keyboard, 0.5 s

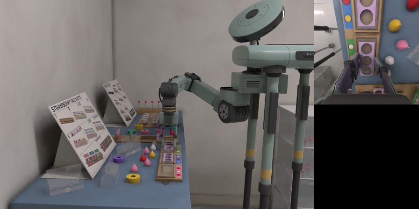R 56 401 1346, 1 100 5, -100 0 7, 38. Base. Camera 447, 0 16 99, 100 -1 0

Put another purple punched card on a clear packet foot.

> s1 z15
